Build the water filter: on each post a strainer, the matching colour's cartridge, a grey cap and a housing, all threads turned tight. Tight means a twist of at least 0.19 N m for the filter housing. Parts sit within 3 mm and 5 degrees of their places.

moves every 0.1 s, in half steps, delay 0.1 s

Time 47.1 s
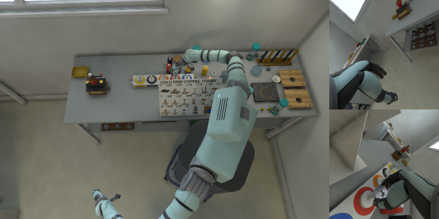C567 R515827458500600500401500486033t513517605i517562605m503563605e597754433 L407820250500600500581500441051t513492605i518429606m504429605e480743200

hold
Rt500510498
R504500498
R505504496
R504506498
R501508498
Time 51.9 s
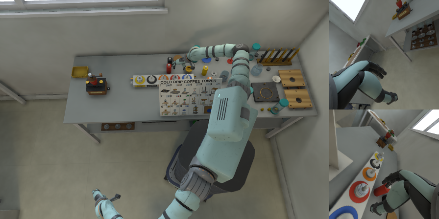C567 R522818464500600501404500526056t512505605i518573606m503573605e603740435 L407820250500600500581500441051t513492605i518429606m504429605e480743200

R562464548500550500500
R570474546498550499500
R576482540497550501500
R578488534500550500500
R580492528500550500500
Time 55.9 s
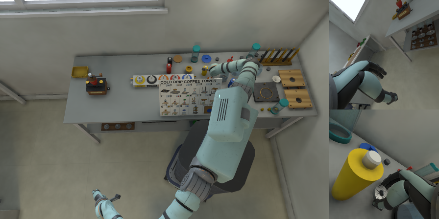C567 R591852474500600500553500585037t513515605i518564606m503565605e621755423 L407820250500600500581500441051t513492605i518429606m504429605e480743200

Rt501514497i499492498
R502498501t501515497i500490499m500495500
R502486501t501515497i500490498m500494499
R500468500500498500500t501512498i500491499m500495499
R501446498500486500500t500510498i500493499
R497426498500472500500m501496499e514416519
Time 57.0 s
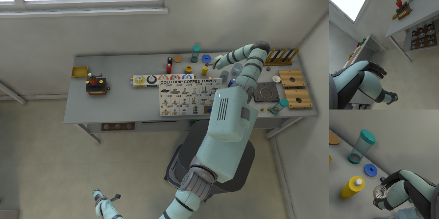C567 R585824473500600501518499598033t513517604i518563605m503564605e622723428 L407820250500600500581500441051t513492605i518429606m504429605e480743200

R398448481497450501500
R389470480500450500500
R386486480499450502500
R383494481499450502500
R382496480501448503500
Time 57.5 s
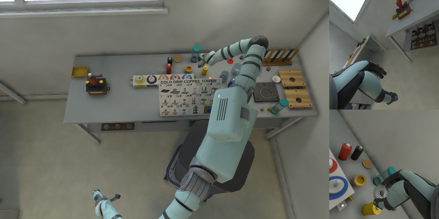C567 R557812468501600500470500595033t513517604i517563605m503564605e618720430 L407820250500600500581500441051t513492605i518429606m504429605e480743200

R382496480501448503500
R383498478499448502500
R381500477499450502500
R381504477499450502500
R383512478501448503500
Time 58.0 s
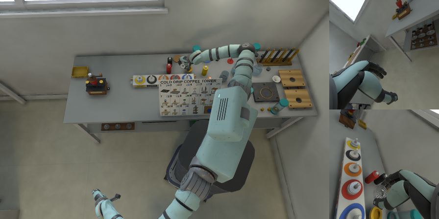C567 R524812462501600500429501570033t513517604i517563605m503564605e608739434 L407820250500600499581499441051t513492605i518429606m504429605e480743200

R389520480501450503500
R404534482500454500500
R422546485502458501500
R449548490501468503500
R477542495501478503500
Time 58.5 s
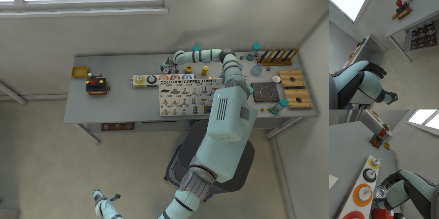C567 R496821458501600500405501531033t513517604i517563605m503564605e585752435 L407820250500600499581499441051t513492605i518429606m504429605e480743200

R494522498501488503500
R501506498500496500500t500512497i500493499
R501498498t500510498i500494499
hold
R503498499m501496499
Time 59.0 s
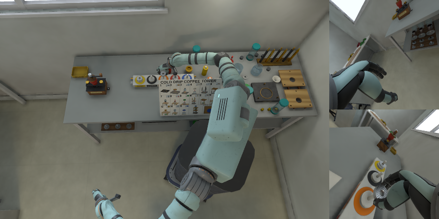C567 R492827457500600500402500521034t512517604i518563605m503564605e580756433 L407820250500600500581500441051t513492605i518429606m504429605e480743200

R504502498
R505504496
R505506496
R504508498
R503508499
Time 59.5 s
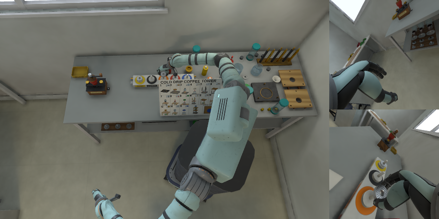C567 R493828456500600500402500521034t512517604i518563605m504564605e581757433 L407820250500600500581500441051t513492605i518429606m504429605e480743200

R502508501
R500508500
R501506498
R503506499
R503508499
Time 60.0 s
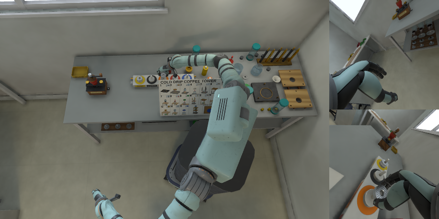C567 R493832456500600500402500521034t512517604i518563605m504564605e580759432 L407820250500600500581500441051t513492605i518429606m504429605e480743200

R503508499
R503506499
R503506499
R503508499
R501508498
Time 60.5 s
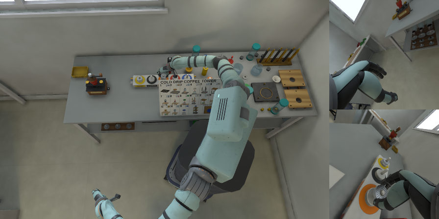C567 R493834456500600500402500521034t512517604i518563605m504564605e579760432 L407820250500600500581500441051t513492605i518429606m504429605e480743200

R501508498
R503508499
R503506499
R503506499
R503508499
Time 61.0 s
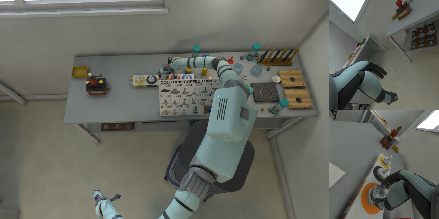C567 R493837456500600500402500521034t512517604i518563605m504564605e578762431 L407820250500600500581500441051t513492605i518429606m504429605e480743200

R501508498
R503508499
R502506501t502510498m500495498
R501506498
hold
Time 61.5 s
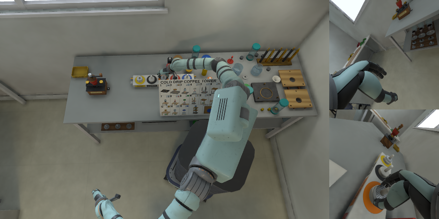C567 R493840456500600500402500521034t513517604i518563605m504564605e577764430 L407820250500600500581500441051t513492605i518429606m504429605e480743200

R503500499t501511498
Rt501513498i500493499m500495499
Rt501514497i500492499m500494499
Rt501511498i500494499m500495499
R503498499t500504500i500498500m500498500
R503496499t500499500i500501500m500501500
Rt500499500i500501500m500501500
Rt500498500i500502500m500502500
Rt500498500i500502500m500502500
Rt500493500i500506500m500506500
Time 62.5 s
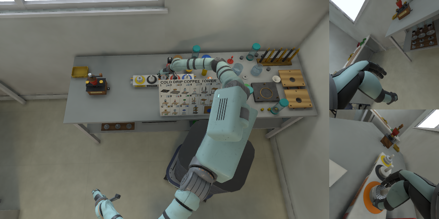C567 R493840456500600500402500521037t513515604i518565605m503565605e577764430 L407820250500600500581500441051t513492605i518429606m504429605e480743200

hold
R502494501m500503500
R500476500
R501458498
R507446500t500499500m500500501
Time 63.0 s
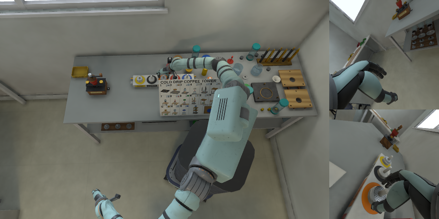C567 R493838456500600500402500521049t513509604i518571605m503571605e578763430 L407820250500600500581500441051t513492605i518429606m504429605e480743200

R512438500
R526434500
R543438504
R547458505499498502500
R543482504
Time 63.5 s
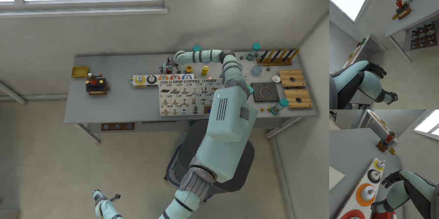C567 R499821457500600501402500521050t512508605i518571605m503571606e587752435 L407820250500600500581500441051t513492605i518429606m504429605e480743200

R524492504
hold
R501498498
hold
B500500499
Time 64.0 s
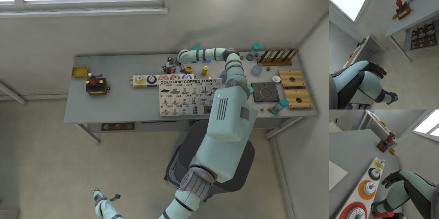C567 R503820457500600500402500520050t512508605i518571605m503571606e592749435 L407820250500600500581499441051t513492605i518429606m504429605e480743200

B497498491
B493496476
R506496502500500500500 B489493460
B485491447
R506498502 B482490439
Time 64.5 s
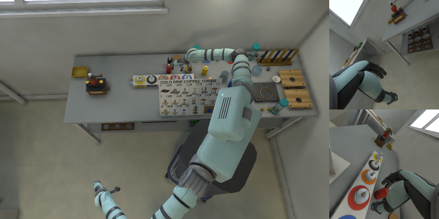C567 R521820462500600500404500529050t512508605i518571605m503571606e604749433 L406821265500600500575499434051t513492605i518429606m504429605e476743206

B481489436
B482489438
B484491446
B488493458
B493496473
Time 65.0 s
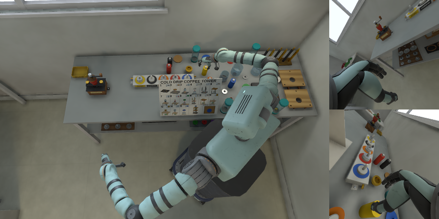C567 R566820467500600500413500549050t512508605i518571605m503571606e643749419 L412820298500600499560500420051t513492605i518429606m504429605e466743228

hold
hold
hold
hold
hold
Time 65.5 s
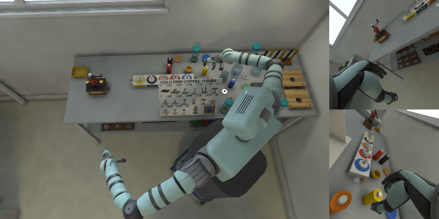C567 R575820467500600500415500553050t512508605i518571605m503571606e650749416 L413820305500600499556499417051t513492605i518429606m504429605e464743233

hold
hold
R501498498
hold
hold
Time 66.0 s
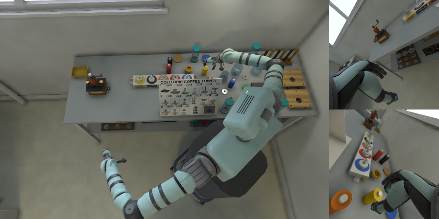C567 R575820466500600500415500553050t512508605i518571605m503571606e650749416 L413820305500600499556500417051t513492605i518429606m504429605e464743233

R525482498500510500500t500497500i500503500m500503500
R554468497500520500500
R585474498500532500500
R606484498500542500500
R615492496500544500500
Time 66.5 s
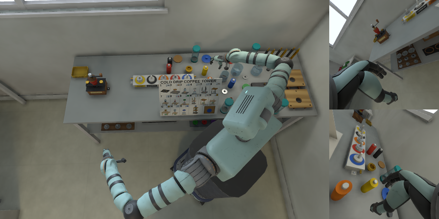C567 R589815466500600500427500568055t512505605i518573605m503573606e659742413 L413820305500600500556500417051t513492605i518429606m504429605e464743233

R614496498500544500500
R614498498500546500500
R614498498500546500500
R612498497500544500500
R614498498500546500500
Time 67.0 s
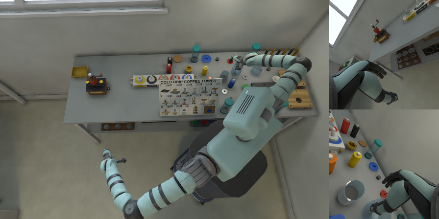C567 R621815466500600500462500592056t512505605i518573605m503573606e672729403 L413820305500600500556500417051t513492605i518429606m504429605e464743233

R612504497500546500500
R608518496498542499500
R587550499498534499500
R560582499501524498500
R534594499501514498500
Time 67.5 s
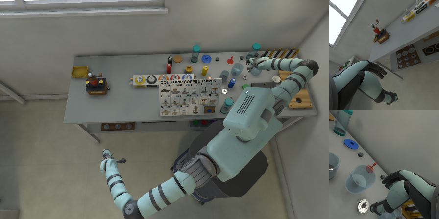C567 R648823466500600500498500600056t512505605i518573605m503573606e677726397 L413820305500600500556500417051t513492605i518429606m504429605e464743233

R516590498500506500500
R504572498500502500500
R497550498
R497524498
R498506499
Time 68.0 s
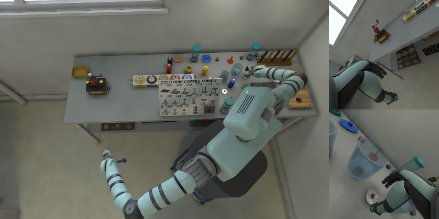C567 R652843465500600499503501600056t512505605i518573605m503573606e676749394 L413820305500600499556500417051t513492605i518429606m504429605e464743233

R498498499
hold
R501500498
R500516500
R498532499t500503500i499497500m500497500
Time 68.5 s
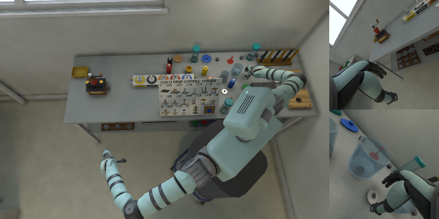C567 R652844465500600500503500600056t512505605i518574605m503573606e676750394 L413820305500600499556500417051t513492605i518429606m504429605e464743233

R500534500t500504500m500498500
R500528500t500502500
R501518498t500506500i500494500m500494500
R501508498t500511500i500489500m500488500
Rt500511500i500489500m500488500
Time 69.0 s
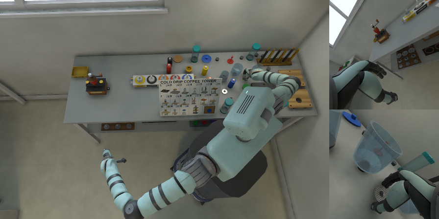C567 R651852466500600500503500600046t513510605i517568605m503570605e673758393 L413820305500600499556500417051t513492605i518429606m504429605e464743233

Rt500503500i500498500m500498500
Rt501508498i500496499m501500499
Rt501514497i500493498m501498499
Ri500491498
R501498498t501514497i500489498m500494499
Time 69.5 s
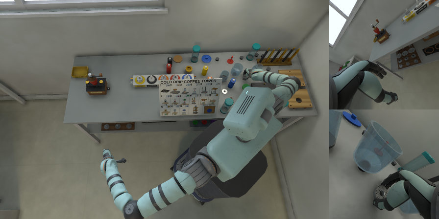C567 R651852465500600500503500600034t513517604i518563605m504564605e673758393 L413820305500600500556500417051t513492605i518429606m504429605e464743233

R501486498
R501468498t501511498i499491499m500495499
R502444501t501509498i499493499m500496499
R500422500
R497400498t501511498i500492498
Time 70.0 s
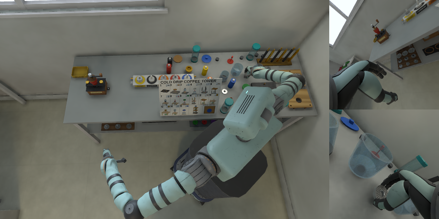C567 R651844466500600500503500600034t513516604i518562605m503563605e675752393 L413820305500600499556500417051t513492605i518429606m504429605e464743233

R492386497500496500500t501513498i500491498e515382514
R472392496500488500500t501515497i500490498m500495499e501384520
R447412494500476500500e487408520
R415450492499462502500e480454523
R390482493499452502500m500496499e479500525
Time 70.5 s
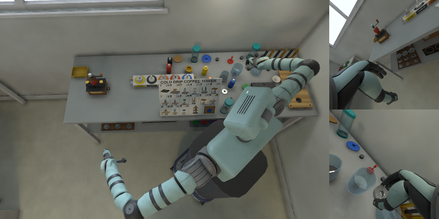C567 R642818465500600501490499599033t513516604i518562605m503563605e678725397 L413820305500600500556500417051t513492605i518429606m504429605e464743233

R380494493500446500500e478524526
R377498491500444500500
R377498491499446502500
R377494491499446502500
R377496491499444502500
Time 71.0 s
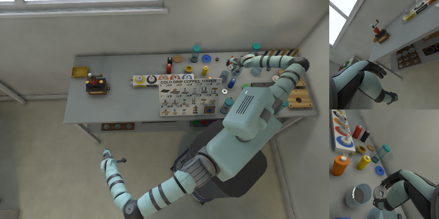C567 R609817463500600500443500582033t513516604i518562605m503563605e671731405 L413820305500600499556500417051t513492605i518429606m504429605e464743233

R377496491499444502500
R378496489502446501500
R378496489502446501500
R380496490500446500500
R380496490500446500500
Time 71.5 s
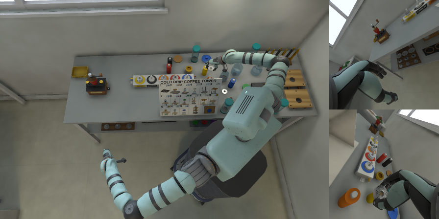C567 R574817461500600500409500542033t513516604i518562605m503563605e654742416 L413820305500600499556499417051t513492605i518429606m504429605e464743233

R378496489501446503500
R382498490501446503500
R396514491502454501500
R415530492502462501500
R449540493500476500500
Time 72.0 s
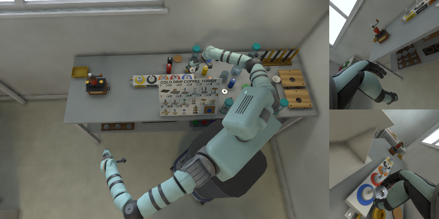C567 R542820458500600500400500494033t513516604i518562605m503563605e625756421 L413820305500600499556499417051t513492605i518429606m504429605e464743233

R481540497503490499500
R496524499
R503506499500500500500t501512498i499492499
Rt500510498i499494499m501497499
hold
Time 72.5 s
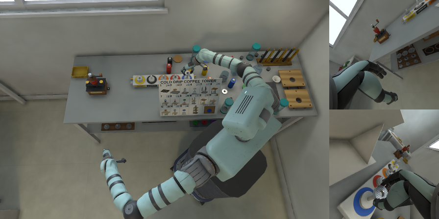C567 R537827458500600500401500486033t513516604i518562605m503563605e613761419 L413820305500600500556500417051t513492605i518429606m504429605e464743233

hold
Rt501510499
hold
R506498499
hold
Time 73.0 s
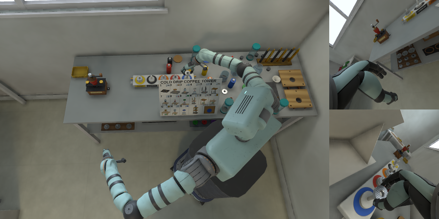C567 R537827458500600500401500486034t513516604i517562605m504563605e613761419 L413820305500600500556500417051t513492605i518429606m504429605e464743233

hold
hold
R503498499
R504502498
R502506497
R502508497
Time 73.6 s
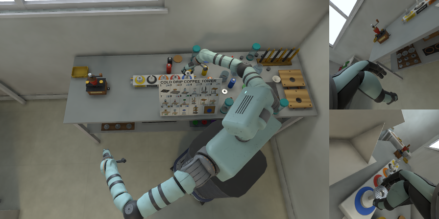C567 R537828458500600500401500486034t513516605i517562605m504563605e613762419 L413820305500600500556500417051t513492605i518429606m504429605e464743233

R504508498
R503506499
R501506498
R501506498502500501500
R503506499
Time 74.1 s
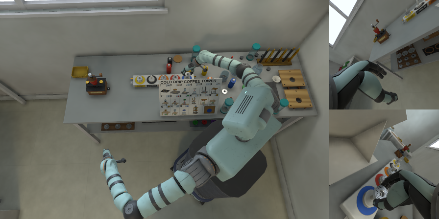C567 R537831458500600500401500486034t513516605i517562605m504563605e612763418 L413820305500600500556500417051t513492605i518429606m504429605e464743233

R503508499
R503508499
R501506498
R501506498
R503508499
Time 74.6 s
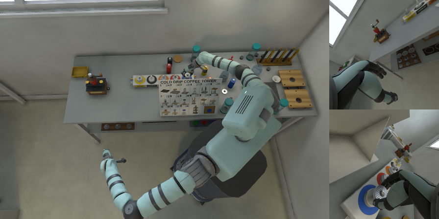C567 R537833458500600500401500486034t513516605i517562605m504563605e611765418 L413820305500600500556500417051t513492605i518429606m504429605e464743233

R503508499
R503506499i500493499m499497500
R501506498
R501508498
R503508499e483498493
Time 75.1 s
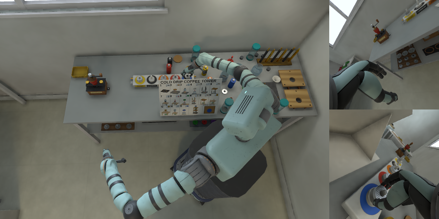C567 R537837458500600500401500486034t513516605i518562605m503563605e609766417 L413820305500600500556500417051t513492605i518429606m504429605e464743233

R503506499e484498495
R503506499
R503508499
R503506499
R501508498
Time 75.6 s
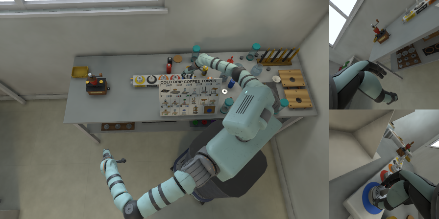C567 R537839458500600500401500486034t513516605i518562605m503563605e606766415 L413820305500600500556500417051t513492605i518429606m504429605e464743233

R501506498
Rt501511498
Rt501513497i500492498
Rt501514497i500491498m501496499
Rt501515497i499490498
R503500499t500507499i499495499m500498499
R503496499t500500501i500500501m499500500
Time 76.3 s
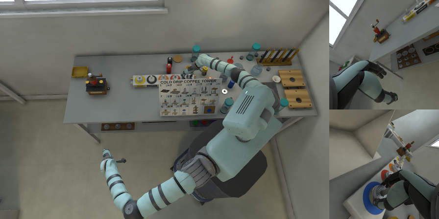C567 R537840458500600500401500486033t513517604i518562605m503563605e605767415 L413820305500600500556500417051t513492605i518429606m504429605e464743233

Rt500499500i500501500m499501500
Rt500499500i500502500m500502500
Rt500498499m500503500
Rt500498500i500503500m500503500
Rt500493500i500507500m500506500
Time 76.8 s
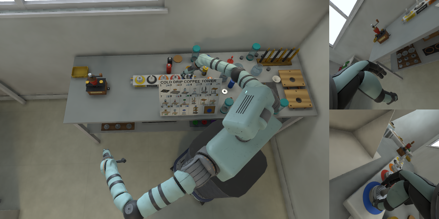C567 R537840458500600500401500486038t513514605i518564605m502565605e605767415 L413820305500600500556500417051t513492605i518429606m504429605e464743233

Rt500494500m501505500
R503486499
R503468499
R508448498t500497500i500502500m500502500
R519434496500498500500t500498500i500502500m500502500
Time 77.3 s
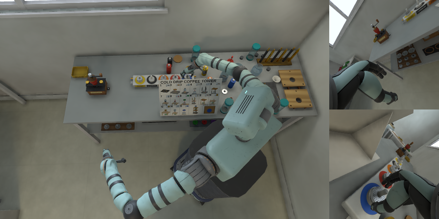C567 R537836458500600500401500486051t513508604i518571605m503571605e608766416 L413820305500600500556500417051t513492605i518429606m504429605e464743233

R543428492499496502500
R577428488499494502500
R604438484497492501500
R620458481497492501500e610458493
R626474482498492499500
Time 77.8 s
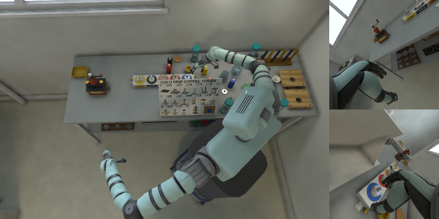C567 R556818455499600501402500482054t513506604i518572605m503573605e632756419 L413820305500600500556500417051t513492605i518429606m504429605e464743233

R626482482498492499500
R626490482497494501500
R627496481497494501500
R627500481500492500500
R628506483500492500500
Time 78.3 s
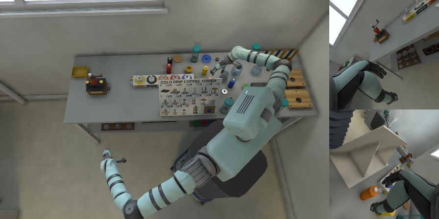C567 R591815450499600500403500475054t513506604i518572605m503573605e659745412 L413820305500600500556500417051t513492605i518429606m504429605e464743233

R621514484498494499500
R606524484498494499500
R581532489500494500500e520502480
R550538492500496500500e507514490
R525532495
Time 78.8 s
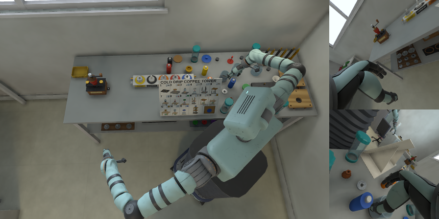C567 R619822446499600500405499470054t513506604i518572605m503573605e671741403 L413820305500600500556500417051t513492605i518429606m504429605e464743233

R510514499
R503500499
hold
hold
hold
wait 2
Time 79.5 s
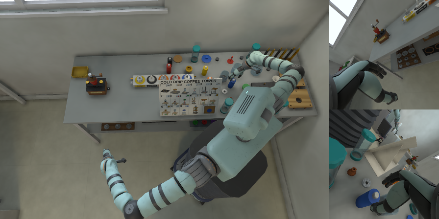C567 R620825446500600500405500469054t513506604i518572605m503573605e671743402 L413820305500600499556500417051t513492605i518429606m504429605e464743233

R499496497
hold
hold
R501520498
R501540498t500503500i500497500m500497500
R501542498t500504500i500498500m500499500
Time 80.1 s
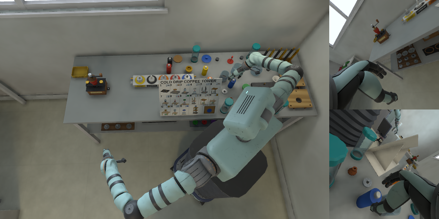C567 R620827445499600500405499469054t513506604i518572605m503573605e671745402 L413820305500600500556500417051t513492605i518429606m504429605e464743233

R502536501t500509500i500495500m500497500
R500522500t500504500i500496500m500496500
R501510498t500508500i500491500m500490500
Rt500509500i500489500m500488500
Rt500502500i500498500m500499500
